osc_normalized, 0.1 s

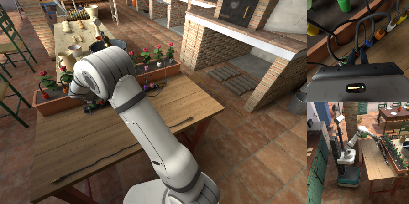R 654 301 874, 57 -19 -80, -33 -94 -2, 14. Base. Camera -1 130 1447, 69 -16 -71, -23 -97 0

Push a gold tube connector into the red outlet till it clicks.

[0.000, -0.005, -0.005, 0.005, 0.000, 0.135, 1.00, 0.000, 0.000, 0.000]
